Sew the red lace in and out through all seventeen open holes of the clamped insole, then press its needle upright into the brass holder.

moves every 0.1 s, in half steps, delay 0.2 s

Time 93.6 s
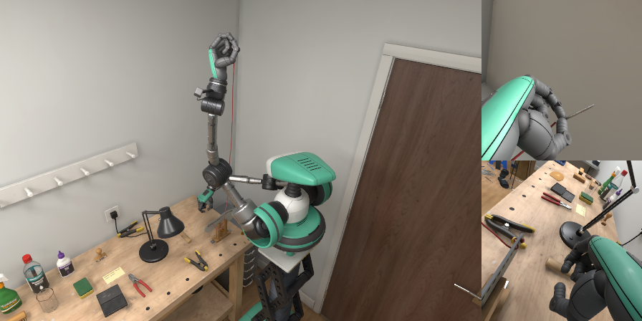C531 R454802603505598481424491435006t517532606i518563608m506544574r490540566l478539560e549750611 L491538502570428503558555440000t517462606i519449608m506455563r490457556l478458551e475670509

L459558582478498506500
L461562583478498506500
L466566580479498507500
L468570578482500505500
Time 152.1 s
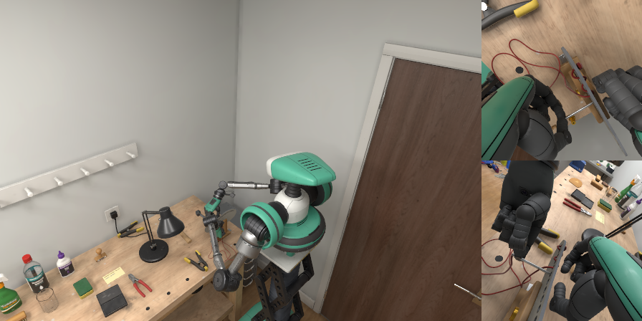C531 R466810591506598481430491429006t517532607i518563608m507543574r490540566l478539560e561761616 L480809581552536577530407523000t518461607i519449609m507455563r490457556l478458551e489785471

L480500520
L484500514
L489498509
hold
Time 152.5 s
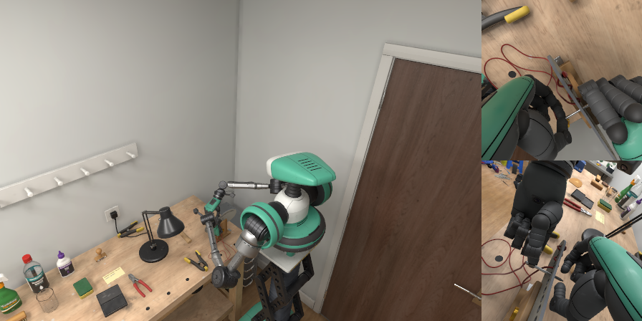C531 R466810591506598481430491429006t517532607i518563608m507543574r490540566l478539560e561761616 L476809585552536577530407523000t518461607i519449609m507455563r490457556l478458551e488785475

Lt502483488
L500500500
hold
hold
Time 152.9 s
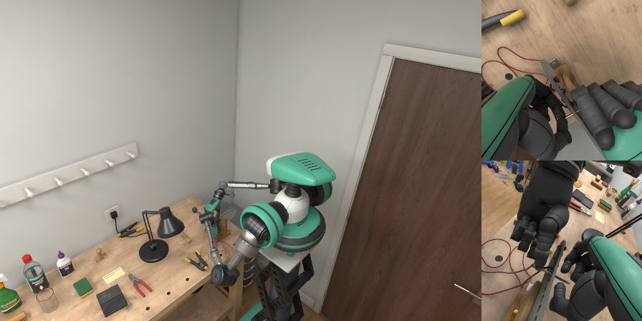C531 R466810591506598481430491429006t517532607i518563608m507543574r490540566l478539560e561761616 L475809586552536577530407523000t518461607i519449609m507455563r490457556l478458551e487785476

hold
Rt500505500i500495500
hold
Ri500495500
Ri501495500
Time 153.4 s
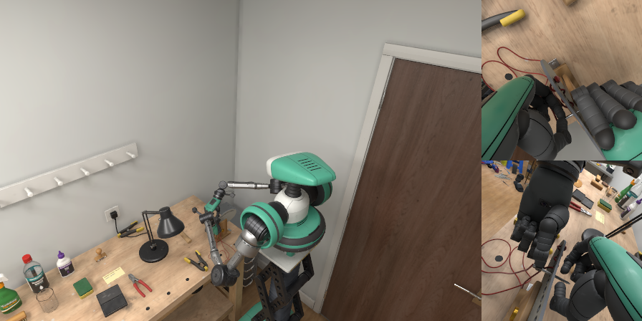C531 R466810591506598481430491429001t517535607i518559608m507543574r490540566l478539560e561761616 L475809586552536578530407523000t517461607i519449609m507455563r490457556l478458551e487785476

Ri501495500
Rt500501500i501495500
Rt500499499i500499499
Rt501505496i501494495m500500498r500500499l501500499
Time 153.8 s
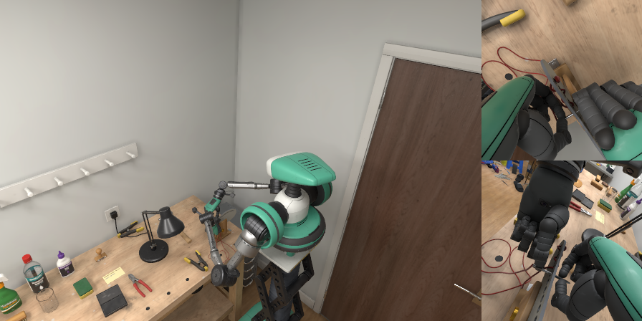C531 R466810591506598481430491429000t517537607i519553609m507543574r490540566l478539560e561761616 L475809586552536578530407523000t517461607i519449609m507455563r490457556l478458551e487785476

Rt502512493i502489492m500500497r500500497l501500497
Rt502515491i503487491m500500497
Rt501512493i502489493m500500497r500500497l501500497
Rt501513493i502488493m500500497r500500497
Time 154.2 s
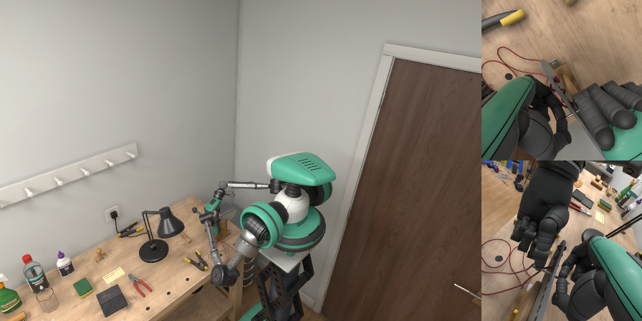C531 R466810591506598481430491429000t518538605i520551606m507543572r490540564l479539558e561761616 L475809586552536578530407523000t517461607i519449609m507455563r490457556l478458551e487785476

Rm500500497l500500498
Rt502514492i503487492m500500497r500500497l500500498
Rm500500497l500500498
Rt502515491i503486491m500500497r500501498l500501498 Lt502484490i503515489l500500501
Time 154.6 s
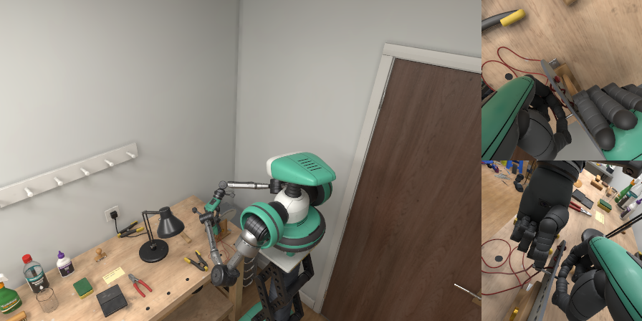C531 R466809591506598481430491429000t518539605i520551607m507543568r490540561l479539555e561761616 L475809586552536577530407523000t518461607i519449609m507455563r490457556l478458551e487785476

Lt501492495i501506494m500500502r500502502l501502502
Ri503486490m500501498r500501498l500501498 Lt500502499i499494498m500501506r500502507l501503505
Lt500508501i499489499m500503508r500502508l501502507
Lt500509502i499489500m499501508
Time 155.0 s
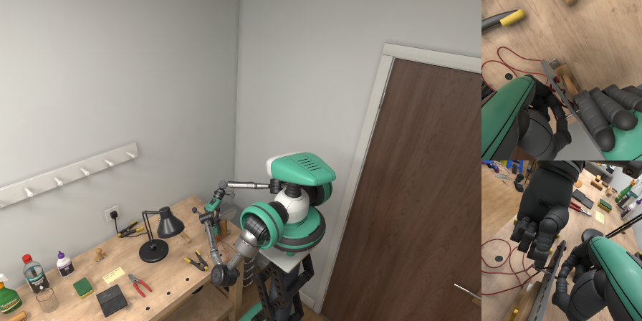C531 R466809591506598481430491429000t518539606i519551607m507543565r490541558l479540553e561761616 L475809586552536577530407523000t517461606i519448608m507455564r490459558l478460552e487785476

Rm500501499r499501499l500501499 Lt500506501i499494501r500499503
Lm500500502r500500502l501500502
Lt500500499m500500502
Rr500502499 Ll500500501
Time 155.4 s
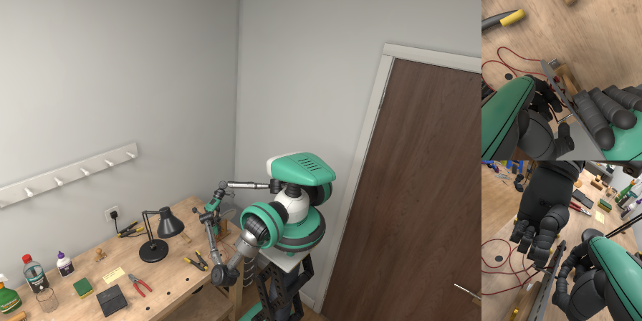C531 R466810591506598481430491429000t518539606i519551607m507545563r490541556l478541551e561761616 L475809586552536578530407523008t517469607i518437608m506456573r490459565l478461559e487785476

Li500501500
L499498496
L496496491
R498500501 L494492484499502502500
R492500506 L491486479499506504500
R488498513 L490480477500514506500
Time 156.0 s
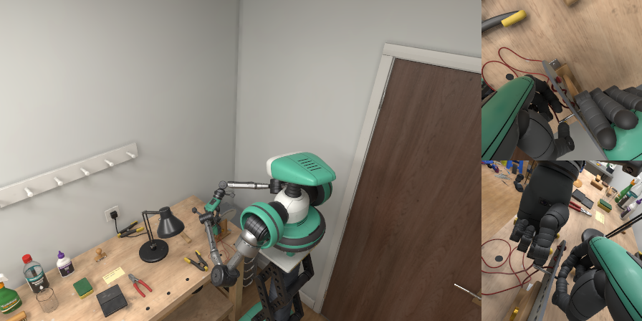C531 R466810591506598481430491429000t518539606i519551607m507545563r490543555l478542551e561761616 L475808584552536577530407523007t517469606i518437608m506457574r490460566l478461560e487784474

R482496520500502500500 L487476478499520510500
R481494524500508500500 L485472477498524514500
R485490525499516502500 L487468480500528515500
R492486523501524504500 L488466482500532516500
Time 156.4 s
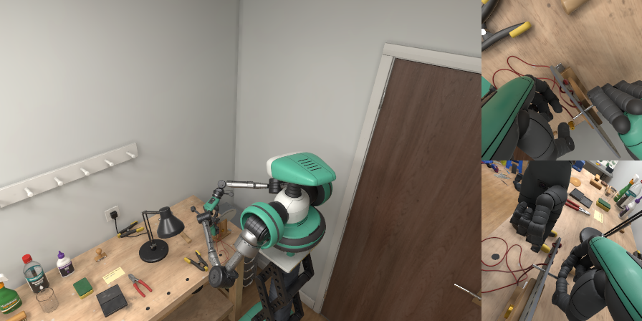C531 R464809593506598481430491429000t518539606i519551607m507545563r490543555l478542551e558759615 L473805580557539573536409521007t517469606i518437608m506457574r490460566l478461560e484782472

R501482521502530507500 L488466484500534516500
R505478520502534507500 L488466484502534517500
R507478519502536509500 L488468482502534517500
R508476517501536513500 L488468484502534517500
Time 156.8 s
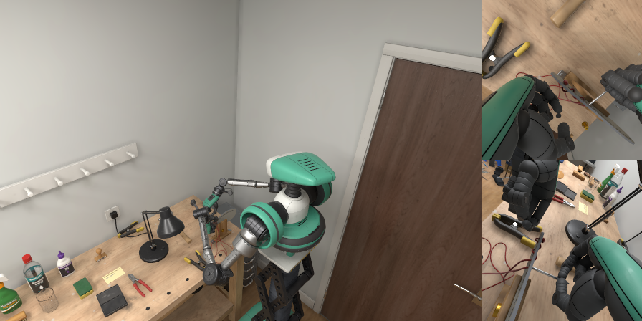C531 R462806599500598482418489444000t518538606i519551608m507545563r490543555l478542551e564760619 L470798575567547557551415510007t517469606i518437608m506457574r490460566l478461560e477777472

R510478515500536515500 L487468488502532515500
R508478515500536515500e554506521 L485470496502532517500
R508480515500536515500 L482472504502532517500
R508480515498536514500 L480474511500532516500
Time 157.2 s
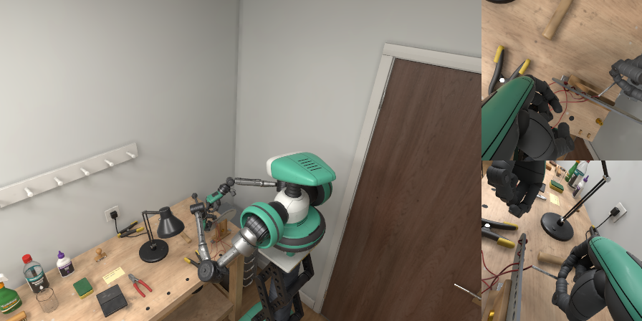C531 R463802602487598484408482466000t518538606i519551608m507545563r490543555l478542551e576762623 L468792572573555541562422495007t517469606i518437608m506457574r490460566l478461560e472772473

R508482515497536512500 L478476519499532518500
R508480515495536509500 L477478523501532519500
R509478513496536507500 L475478524501532519500
R510478509495536503500 L477478525499530520500
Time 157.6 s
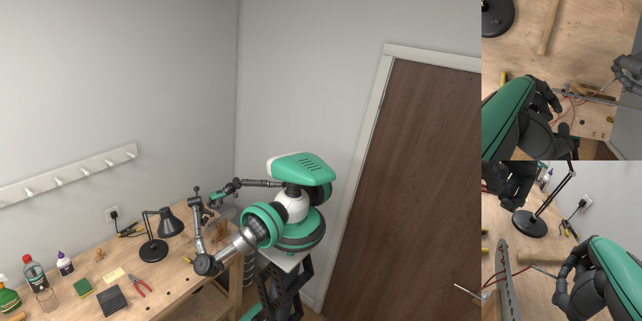C531 R464798605475596487404474488000t518538606i519551608m507545563r490543555l478542551e582764625 L464788573573563526568429482007t517469606i518437608m506457574r490460566l478461560e468769478

R509476506494536500500 L478478527499530520500
R510474503492536498500 L480484528499528520500
R510474501493536494500 L484488529499528520500
R510474501494536492500 L489496532499528520500
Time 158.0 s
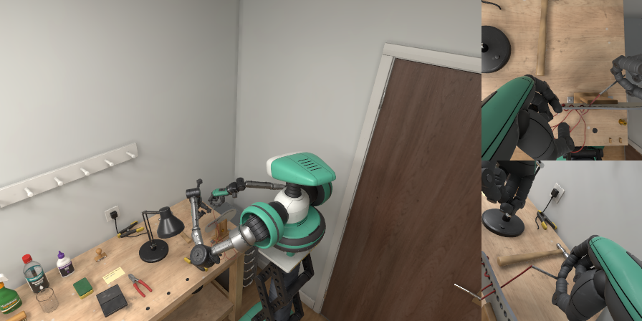C531 R466793608469595491406471517000t518538606i519551608m507545563r490543555l478542551e586769622 L458783578567574508571440464007t517469606i518437608m506457574r490460566l478461560e462763489

R509474498494536492500 L493502533499530520500
R507476498494536490500 L496506536499530520500
R502480494494536490500 L501508535499528520500
R496484491496534493500 L501510534499526518500
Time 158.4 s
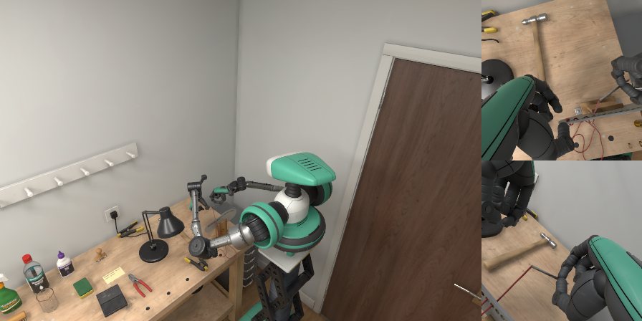C531 R468787608472596494413477543000t518538606i519551608m507545563r490543555l478542551e583771619 L455783584555583494570449450007t517469606i518437608m506457574r490460566l478461560e461760497

R491490487497532495500 L501510527500522515500
R491496487499528496500 L501506521499516510500
R491498487501520498500 L501504511498510506500
R494500492500512500500 L500502506
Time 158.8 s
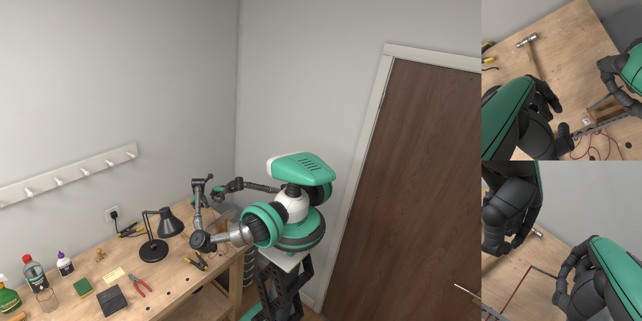C531 R467785606475597497424482563000t518538606i519551608m507545563r490543555l478542551e575772614 L455785591543589484566457438007t517469606i518437608m506457574r490460566l478461560e461758503

R497500495500506500500
L500500500502500501500
R500500500
hold
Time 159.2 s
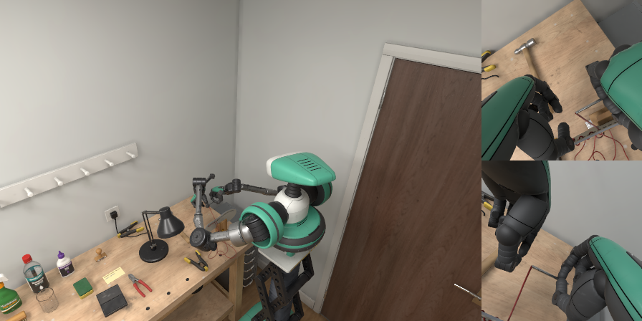C531 R466785605476597499430483569000t518538606i519551608m507545563r490543555l478542551e572772613 L455786592541589482564458436007t517469606i518437608m506457574r490460566l478461560e461758504

L500498500
hold
hold
L503500503
L509500506501500498500
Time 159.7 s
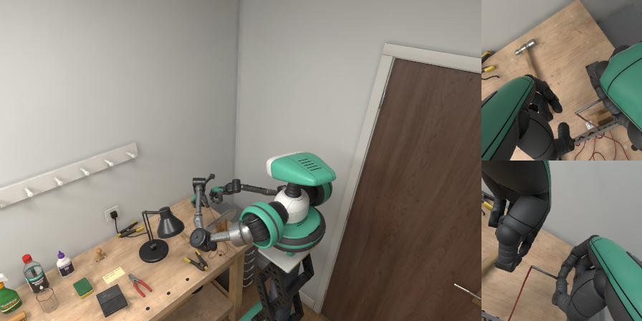C531 R466785605476597500430483569000t518538606i519551608m507545563r490543555l478542551e572772613 L455786592541589483564458436007t517469606i518437608m506457574r490460566l478461560e461758504

L515500512
L520500518503500497500
L521500520
L518500517503498497500
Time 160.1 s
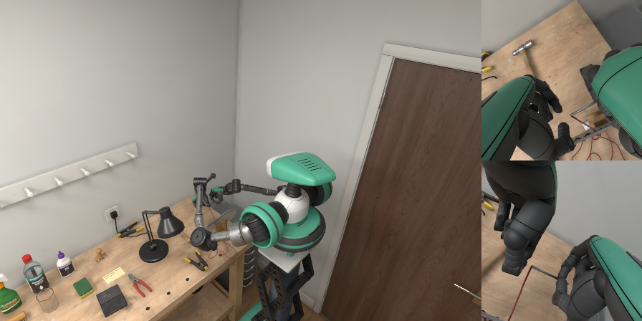C531 R466785605476597500430483569000t518538606i519551608m507545563r490543555l478542551e572772613 L458786594542589484564458436007t517469606i518437608m506457574r490460566l478461560e462759505

L513498512
L509500506
hold
L500500500
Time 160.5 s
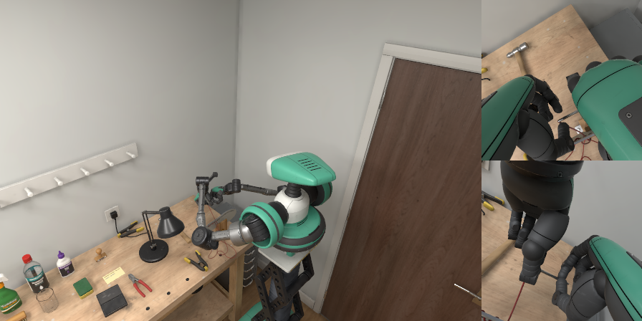C531 R466785605476597500430483569000t518538606i519551608m507545563r490543555l478542551e572772613 L461786597544589485564458436007t517469606i518437608m506457574r490460566l478461560e463759507

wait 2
Lt500495500i501505500
hold
Li500505500
Li500505500
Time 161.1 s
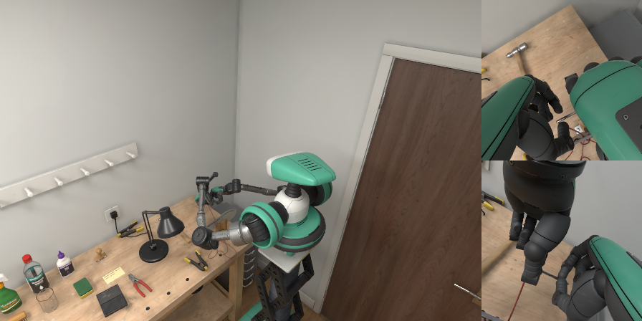C531 R466785605476597499430483569000t518538606i519551608m507545563r490543555l478542551e572772613 L461786597544589485564458436002t517465606i519441608m506457574r490460566l478461560e463759507

Lt500499500i500505500
Lt500499500i501505500
Lt500497500i501504499
Lt500497500
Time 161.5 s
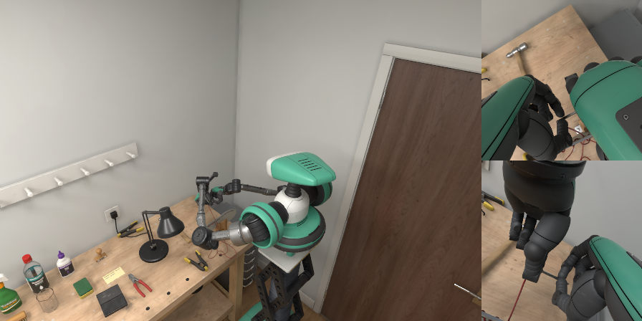C531 R466785605476597500430483569000t518538606i519551608m507545563r490543555l478542551e572772613 L461786597544589485564458436000t517464606i519446608m506457574r490460566l478461560e463759507

Lt500499500i500501500
Lt501497498i501504498m500500499r500500499l501500499
Lm500500498r500500498l501500498
Lt500496498i500505497m500500497r500500497
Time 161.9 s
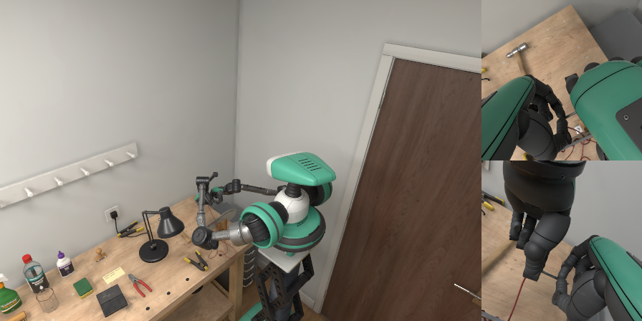C531 R466785605476597500430483569000t518538606i519551608m507545563r490543555l478542551e572772613 L461786597544589485564458436000t517462607i519447608m506457574r490460566l478461560e463759507

Ll500499498
Rt501508495i501492495 Lt500496498m500500498r500499498
Rt499500500i500499500 Li501506497m500500498l500499499
Rt500499500i499501500 Lt501495497r500499498l500500499
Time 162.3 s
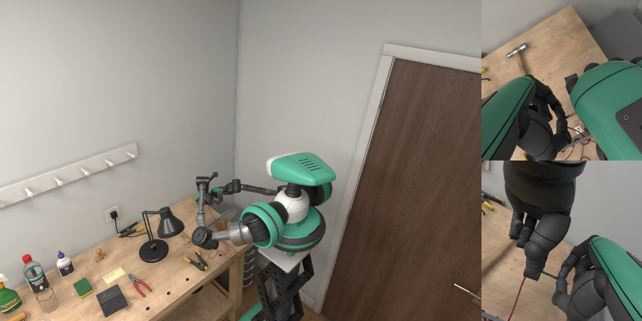C531 R466785605476597500430483569000t518538606i520551608m507545563r490543555l478542551e572772613 L461786597544589485564458436000t517461606i519448608m506457571r490460563l479461557e463759508

Rt499498500i498502500 Lt501494497i502507496m500500498l500500499
Rt500498500i499503500
Rt500497500i499503500 Lt501492496i501508495r500500499l501500499
Rt500492501i499510500m500499504r500498504l500499503
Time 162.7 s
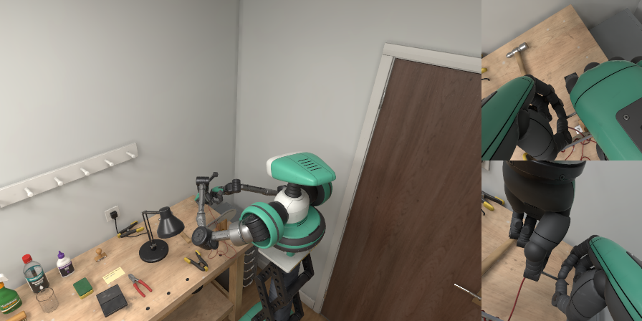C531 R466785605476597499430483569000t517536606i519553608m507545563r490543555l478542551e572772613 L461786597544589485564458436000t518462606i523449608m506456569r490459561l478460556e463759507

Rt500494501m500499506 Lt501490495i499509494m500500499r500500499l500500499
Rt500498500m500500506r500498507l501498506
Rm499500506r500500504l500499503 Lt502489494i502510493m500499498r500499499l500499499
Rm499499505r500500504
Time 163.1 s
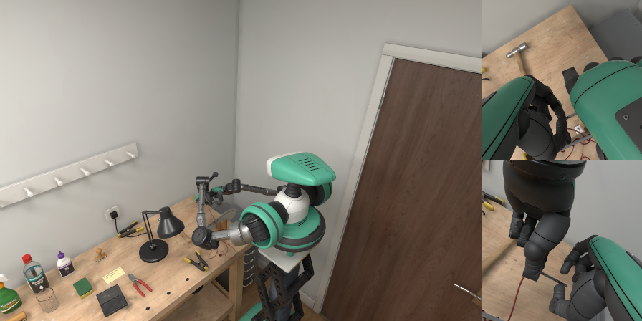C531 R466785605476597499430483569008t517530607i518562608m507544568r490541559l478541553e572772613 L461786597544589485564458436000t517462607i519449609m506456568r490459561l479460555e463759507

Rm500499504l500500502 Lt502488493i502511492r500499498l501500499
R505498503m500500502r500500502
R514494510i500499499r500500502e513494512 L500498500t503487492i503512491m500500499l500500499
R524490517498502499500l501500501 L499490502502498499500
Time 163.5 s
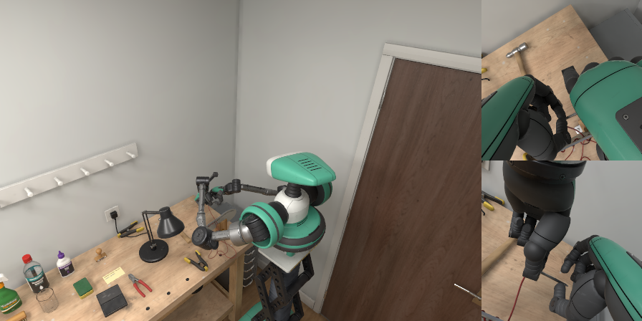C531 R466785605476597500430483569007t517531607i518563608m506543574r490541564l478540558e573772613 L461786597544589485564458436000t517461607i519449609m506456566r490458559l479460554e463759507

R535486522496504499500r500499501l501500501 L497478505507496496500t503486491i503513490m500500499r500500499l500499499
R540490521490508499500 L495460511513492491500
R538492512484514500500l500499501 L493440517520488489500t503485491i503514489m500500499l500500499
R535494501476518498500 L496422524525484486500t503484490i503515488r499499499l500500499
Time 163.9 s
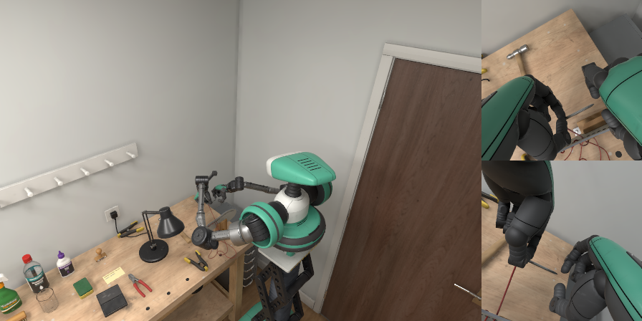C531 R472783609476597498431484571007t517531607i518563608m506544574r490540566l479540559e576772615 L460783598546588489564458435000t517461606i519449609m506456565r490458558l478459553e463759507

R533498492472520497500 L498412531528482483500
R532500488469522498500 L501406534528482481500t503483489i503516487m500500498r500499499
R531502486467522499500 L505402536529482479500
R527506485467520499500 L509400536527482478500
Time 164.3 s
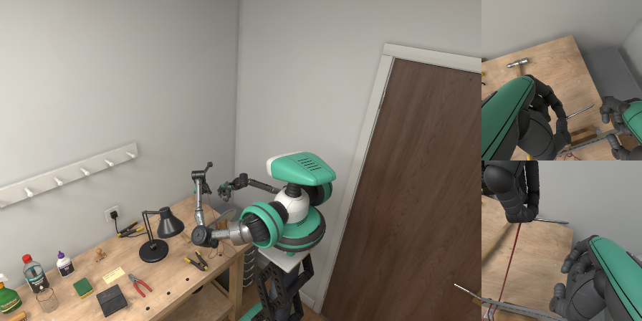C531 R480782608475595482443501582007t517531607i518563608m506544574r490540566l479539559e581775614 L460764605557581513568463436000t517461606i520449609m506456564r490457557l478459552e462757509

R525510484467520499500 L511396534526484480500e498480524
R524514482467520499500 L510396532526486480500
R524516482467520499500 L509394529528486481500
R522516479468520497500 L509394527528488483500
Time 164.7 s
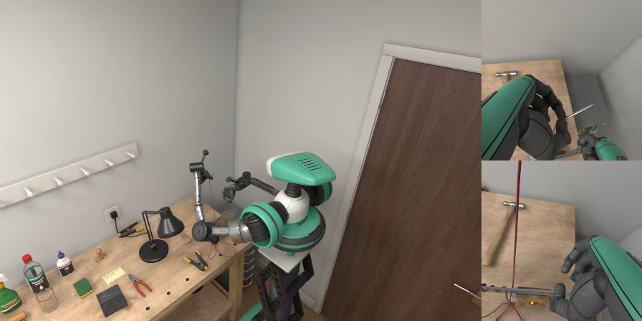C531 R485784604471589464455521587007t517531607i518563608m506544574r490540566l479539559e584780609 L462742613565568534570465437000t517461606i520449609m506456563r490457557l478459552e462753515

R522516479466520497500e516516479 L510392525525488484500
R522516479466520497500e516516478 L510390523525488484500
R524516482468520495500 L509390521526488486500
R520516479468520495500 L506392516524488488500
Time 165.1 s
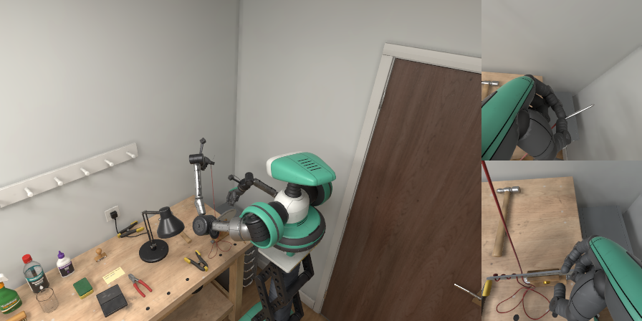C531 R489787600467580449467540585007t517531607i518563608m506544574r490540566l479539559e586783606 L464722619568554549571468437000t517461606i520449609m506456563r490457557l478459552e463750519

R515518477471522494500 L503390511523488490500
R507520475471524492500 L498390506523488492500
R503520474471524492500 L492390498523488492500
R500522471471524492500e504508486 L488390491522488494500
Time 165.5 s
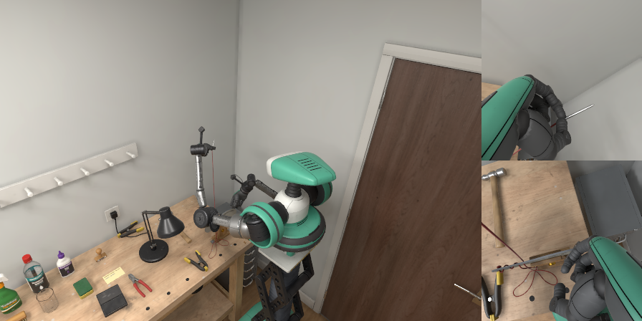C531 R492790595461568438481560578007t517531607i518563608m506544574r490540566l479539559e589787599 L465699623567539563574473438000t517461606i520449609m506456563r490457557l478459552e463743525

R499522473471524492500e507502496 L485390486522486494500
R499522473471526492500e510500503 L486390484522486494500e484446491
R499520473473526493500e509504490 L487388480522488494500e483442487
R500522471473526491500e509506488 L487390478522488496500e491444495
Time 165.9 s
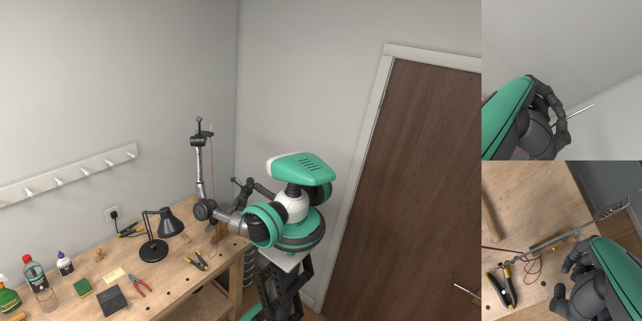C531 R492794589453557433498576566007t517531607i518563608m506544574r490540566l479539559e590789595 L462676621563525574578478441000t517461606i520449609m506456563r490457557l478459552e463734529

R500520471473526493500e511506489 L487390478521488493500
R500522471473526493500e513508483 L491390479521488493500
R499522473472524495500e514510479 L493390479521486493500
R500516477476520498500e514506485 L491390479522484494500
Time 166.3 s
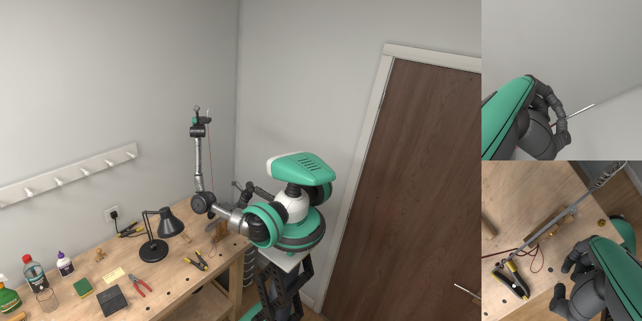C531 R491799582441546433515587546007t517531607i518563608m506544574r490540566l479539559e593790592 L458649617556509582582484446000t517461606i520449609m506456563r490457557l478459552e461719528

R500512484482516497500e516502496 L488392476523484492500e504440493
R501508488488510499500e511500499 L485394473521484491500e503436482
R500504494 L479394470520484489500e508434486
L479396470522484489500e516438494
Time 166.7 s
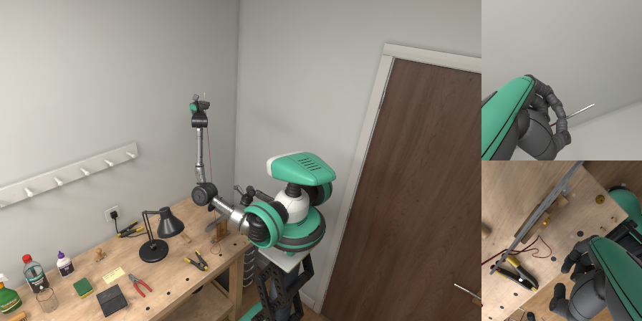C531 R491801578434537435522593531007t517531607i518563608m506544574r490540566l479539559e595791590 L456626612547493588587487453000t517461606i520449609m506456563r490457557l478459552e462706527

L484394469522482489500e521438493
L491396471523482492500e517434482
L496392468525482492500e522434481
L498394462526480495500e528440487
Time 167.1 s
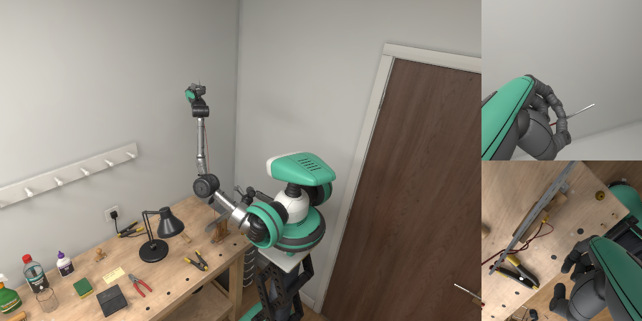C531 R491801578434537435522593531007t517531607i518563608m506544574r490540566l479539559e596791590 L452604606535477591591487461000t517461606i520449609m506456563r490457557l478459552e466692524

L499396458526480497500e535444493
L497402458528480497500e533448492
L494408459530480498500e533454492
R500500500 L495418464529480500500e533462494
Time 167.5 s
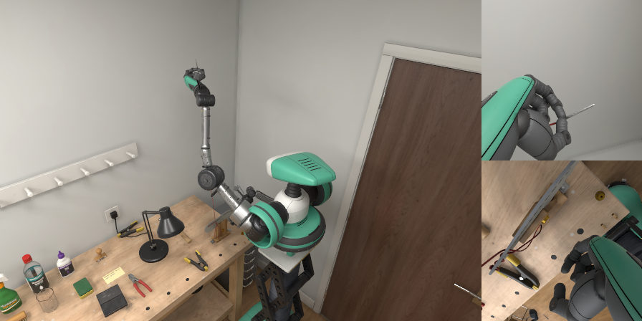C531 R491801578434537435522593531007t517531607i518563608m506544574r490540566l479539559e596791590 L451584599524461589595490470000t517461606i520449609m506456563r490457557l478459552e471683523

L494430469528482503500e530468496
L496442476524484504500
L496458482520488503500
L499470489514492502500
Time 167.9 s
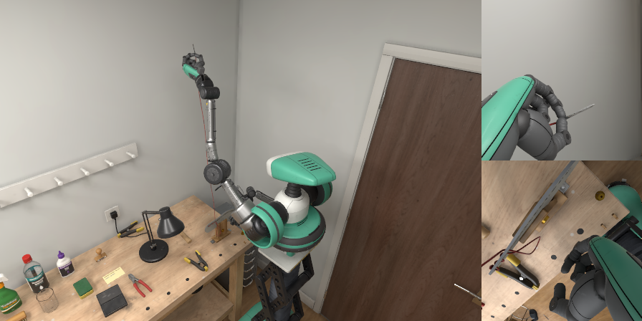C531 R491802578434537435522593531007t517531607i518563608m506544574r490540566l479539559e596791590 L449566591512443581598497483000t517461606i520449609m506456563r490457557l478459552e479673521

L500482494508496500500
L499492498504498501500
L499496498502498501500
hold
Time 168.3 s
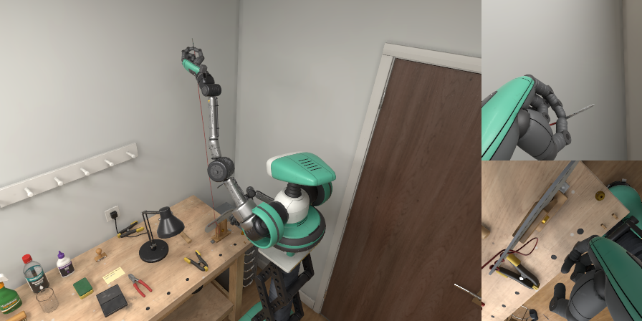C531 R491801578434537435521593531007t517531607i518563608m506544574r490540566l479539559e596791590 L449561589510438577599499486000t517461606i520449609m506456563r490457557l478459552e482671521

hold
hold
hold
hold
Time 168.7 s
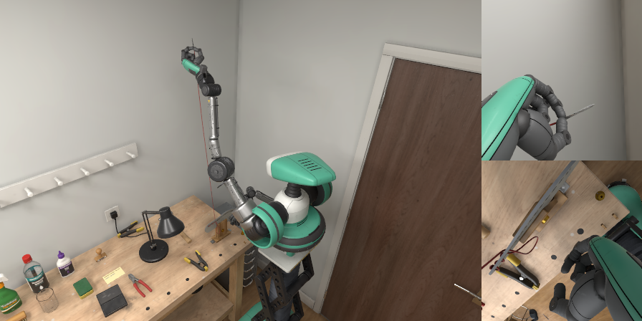C531 R491801578434537435521593531007t517531607i518563608m506544574r490540566l479539559e596791590 L449561589510437577599499487000t517461606i520449609m506456563r490457557l478459552e482670521

L501508502496502499500t504483489m500499500r500500499l500499499
L502518507492504498500
L501534513486510496500
L502550521480514497500
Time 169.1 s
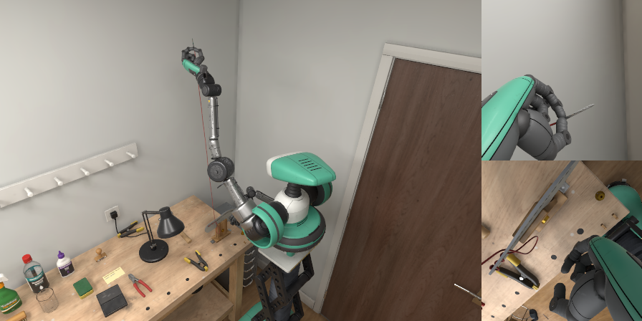C531 R491801578434537435521593531007t517531607i518563608m506544574r490540566l479539559e596791590 L449563589510439579599498486000t517461606i520449609m506455563r490457556l478458551e480671521

L505566528474516497500
L507580537469518498500
L506590541469520500500
L507596543471522500500e462548502
